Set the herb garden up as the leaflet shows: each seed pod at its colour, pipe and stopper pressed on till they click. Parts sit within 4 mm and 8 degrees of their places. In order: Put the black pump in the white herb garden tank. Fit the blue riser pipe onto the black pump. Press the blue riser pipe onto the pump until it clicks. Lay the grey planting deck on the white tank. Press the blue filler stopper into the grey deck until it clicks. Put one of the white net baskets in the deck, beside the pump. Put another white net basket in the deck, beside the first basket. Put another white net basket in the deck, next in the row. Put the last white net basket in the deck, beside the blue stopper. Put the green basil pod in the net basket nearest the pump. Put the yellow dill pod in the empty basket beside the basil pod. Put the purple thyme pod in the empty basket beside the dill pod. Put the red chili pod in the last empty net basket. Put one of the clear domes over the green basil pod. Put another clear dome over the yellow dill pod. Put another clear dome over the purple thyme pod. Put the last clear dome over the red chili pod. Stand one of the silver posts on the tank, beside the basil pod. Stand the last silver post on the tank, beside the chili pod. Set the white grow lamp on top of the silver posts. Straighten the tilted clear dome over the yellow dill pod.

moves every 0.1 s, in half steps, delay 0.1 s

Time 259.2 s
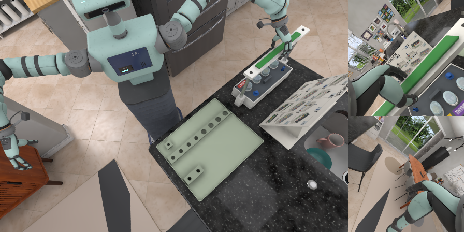C564 R339648290500600499506499400081t513490603i518589604m503590605e297619375 L602673411501600501438500579042t513484604i520429605m505429605e530616471

L500510500
L500508500
L498506500
L498502500
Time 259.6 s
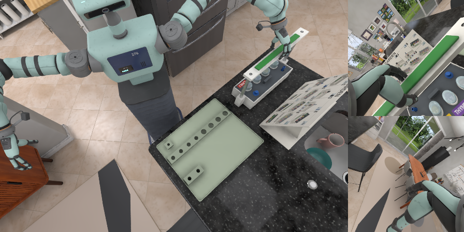C564 R339648290500600499506499400081t513490603i518589604m503590605e297619375 L602676411501600501438500579042t513484604i520429605m505429605e531616471

L498498500
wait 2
L498496500t500482496i500509500m499510498
L498498500500502500500t500494499i500503500m500503500
Lt500501500i500499500m500499500
